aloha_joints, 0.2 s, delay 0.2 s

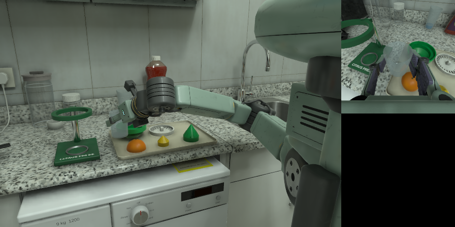R joints 21 88 -69 130 -139 94 73, 683 325 1009, 80 37 -47, 42 -91 0, 55. Torso joints 593. Base. Camera -61 359 1241, 93 -25 -28, -27 -96 -1
[0.367, 1.535, -1.203, 2.269, -2.434, 1.646, 1.266, 0.46, 0.593, 0.000, 0.000, 0.000]

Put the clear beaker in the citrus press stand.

[0.218, 1.610, -1.319, 2.213, -2.473, 1.658, 1.416, 0.43, 0.592, 0.000, 0.000, 0.000]
